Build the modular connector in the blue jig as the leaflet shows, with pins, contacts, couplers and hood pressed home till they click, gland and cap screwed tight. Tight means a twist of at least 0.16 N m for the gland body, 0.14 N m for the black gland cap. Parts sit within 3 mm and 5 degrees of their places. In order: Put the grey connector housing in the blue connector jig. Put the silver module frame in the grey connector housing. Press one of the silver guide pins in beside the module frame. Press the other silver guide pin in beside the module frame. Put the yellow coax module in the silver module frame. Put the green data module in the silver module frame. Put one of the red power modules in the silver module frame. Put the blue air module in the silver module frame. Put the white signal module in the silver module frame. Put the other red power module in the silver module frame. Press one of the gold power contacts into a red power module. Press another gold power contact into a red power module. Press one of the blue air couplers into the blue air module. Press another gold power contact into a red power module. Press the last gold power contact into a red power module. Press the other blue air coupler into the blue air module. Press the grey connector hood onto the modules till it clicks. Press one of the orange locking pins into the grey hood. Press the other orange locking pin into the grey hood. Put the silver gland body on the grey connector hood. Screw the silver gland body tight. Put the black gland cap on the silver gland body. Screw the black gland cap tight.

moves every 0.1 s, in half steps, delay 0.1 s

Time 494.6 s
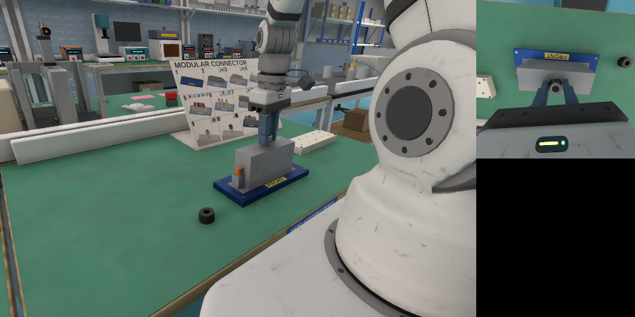C525 R519558403500600500418500443028e533424350

R500500500502528500500
hold
hold
R500500500502500500513
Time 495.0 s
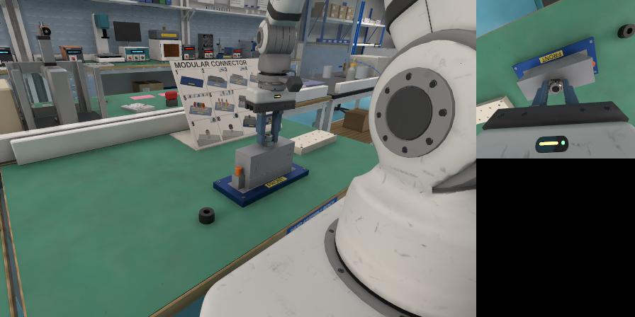C525 R519558403500600501411500454028e533424350

hold
hold
hold
hold
hold
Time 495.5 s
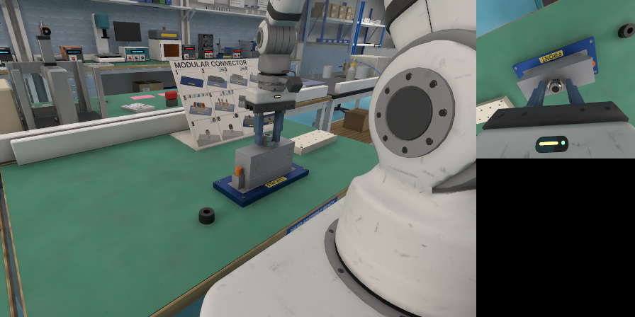C525 R519558403500600501411501454041e533424349

R500500500500492500500
R500500500500454500500
R500500500500414500500
R500500500500392500500
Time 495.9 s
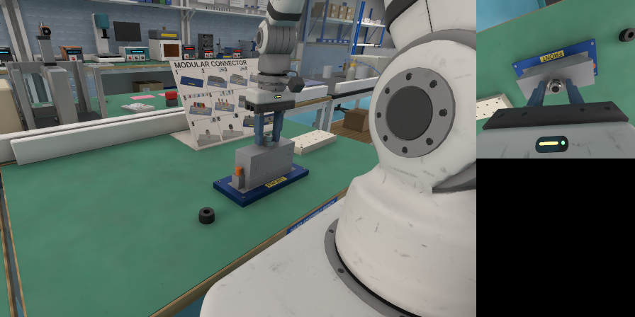C525 R519558403500600501423501436041e533424349

R500498500500388498500
R502498500500388498500
R500500500500388498500
R500500500500388500500
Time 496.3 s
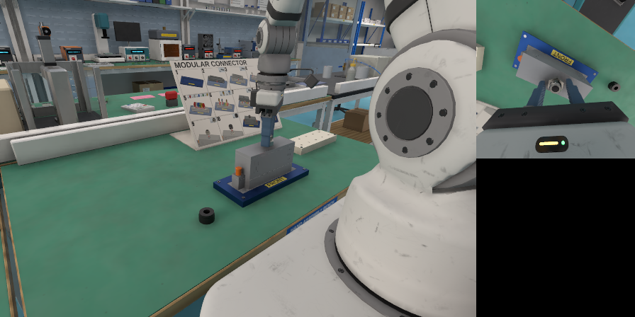C525 R519557403500600501492501400041e533423349

R500500500500388500500
R502500500500388498500
R500500500500388498500
R500500500500388498500
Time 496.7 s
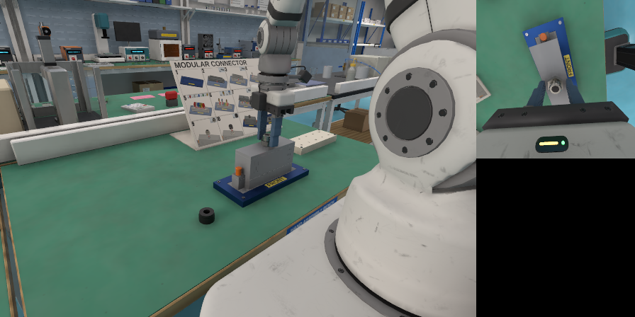C525 R519558403500600502566501425041e533423349

R500500500500388498500
R500500498500388498500
R500500500498388498500
R500498500498388498500
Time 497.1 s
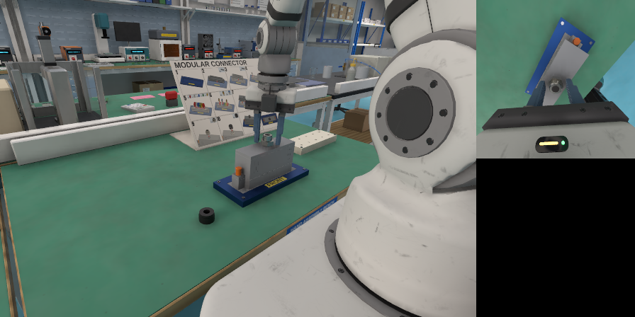C525 R519558403500600502600500496041e533423349

R500498500500388500500
R500500500500388500500
R502500500500388498500
R500500500500388498500
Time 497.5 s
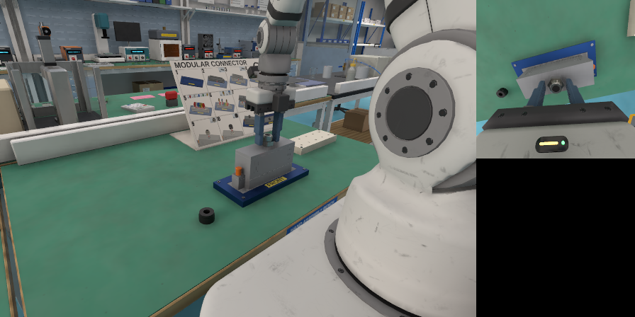C525 R519558403500600501572499569041e533423349

R500500500500386500500
R500500500500386500500
R500500500500388498500
R500500500500388498500
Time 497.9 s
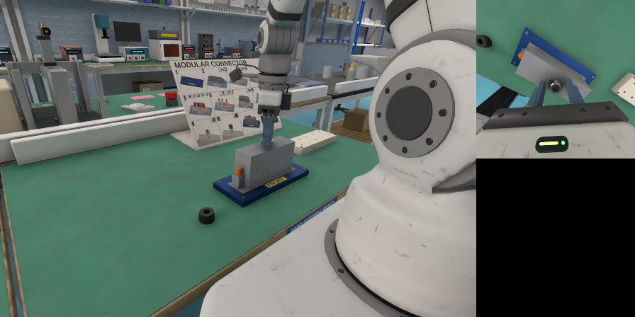C525 R519558403500600501500499600041e533423349

R500500500500388498500
R500500500500388500500
R500498500500396500500
R500498500500432500500
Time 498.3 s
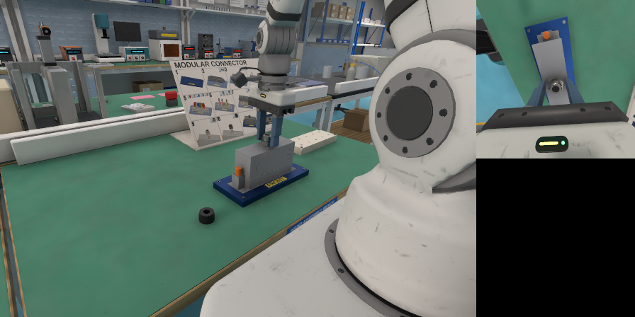C525 R519558403500600501428499569041e533423349

hold
hold
R500500500500500500460
hold
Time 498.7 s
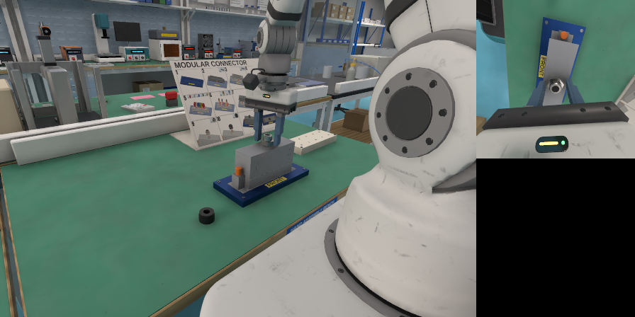C525 R519557403500600501415499553041e533423349

hold
hold
hold
hold
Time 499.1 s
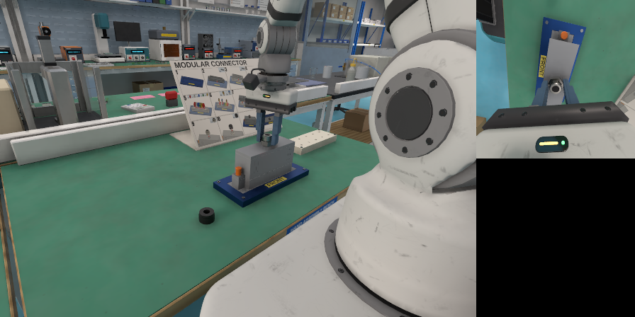C525 R519557403500600501415499553028e533423349

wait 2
R500500500500546500500
R500500500500590500500
R500500500500610502500
R500500500500612502500
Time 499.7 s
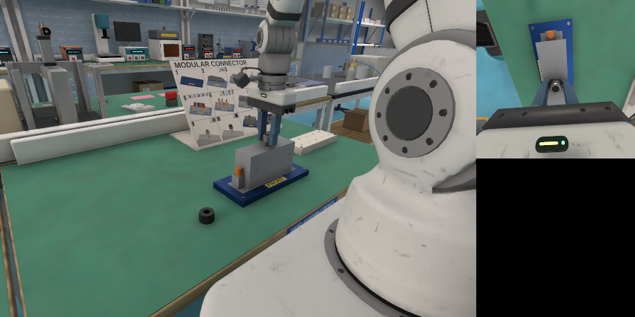C525 R519558403500600501452499588028e533424349

R500500500500612502500
R500500500502612502500
R500500500502612502500
R500500500502612502500
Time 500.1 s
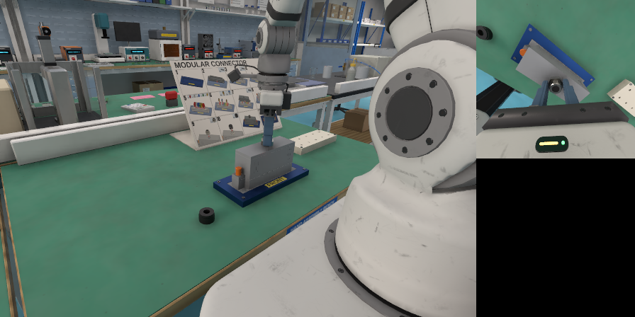C525 R519558403501600501530499596028e533424350

R500500500502612502500
R500500500502614502500
R500500500502614502500
R500500500502612502500
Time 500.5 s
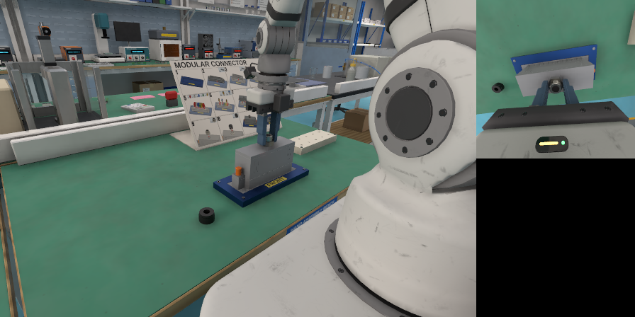C525 R519558403500600501590499544028e533424350

R500500500502612502500
R500500500502612502500
R500500500502612502500
R500500500502612502500
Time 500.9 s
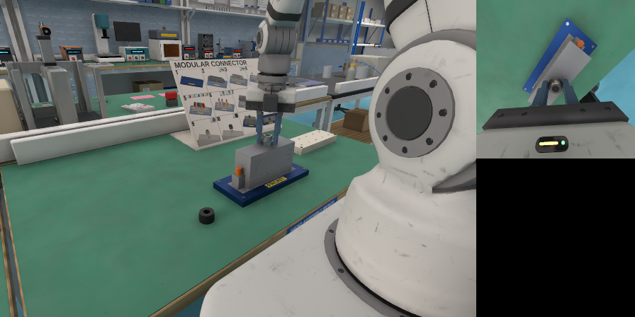C525 R519558403500600501594500467028e533424350

R500500500502612502500
R500500500500612502500
R500500500500612502500
R500500500502614502500
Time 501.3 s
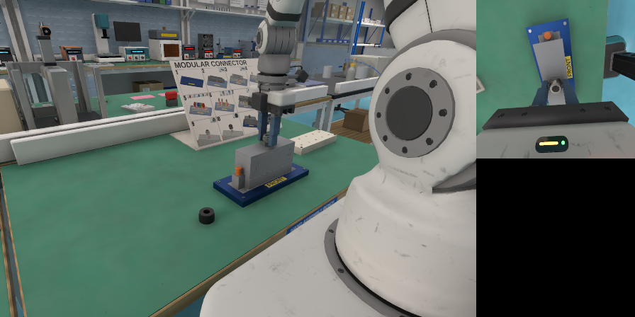C525 R519558403501600501542500409028e533424350

R500500500502614502500
R500500500502612502500
R500500500502612502500
R500500500502612502500
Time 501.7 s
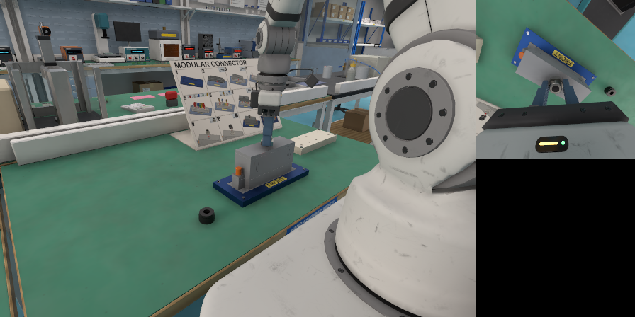C525 R519558403500600500454500411028e533424350

R500500500502612502500
R500500500502606502500
R500500500502568502500
R500500500502526500500
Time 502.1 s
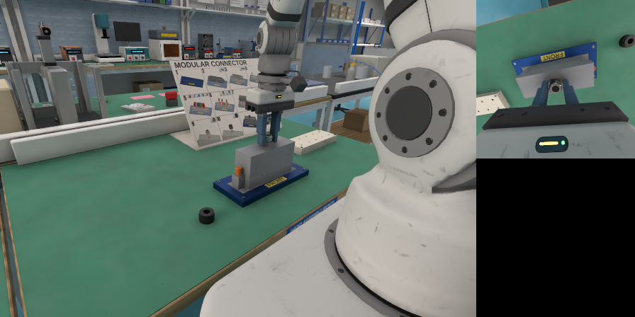C525 R519558403500600500412500452028e533424350

R500500500502504500500
hold
R500500500502500500513
hold
hold
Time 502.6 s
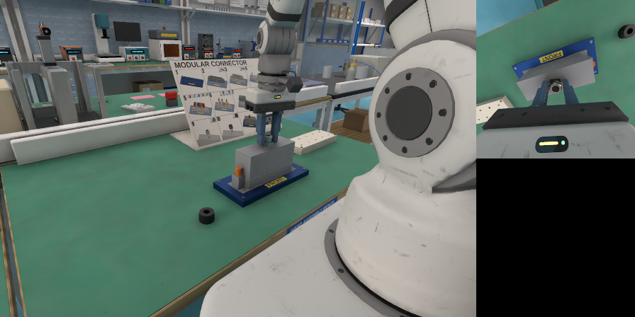C525 R519558403500600501412500453034e533424350

hold
R500500500500492500500
R500500500500456500500
R502500500500416500500
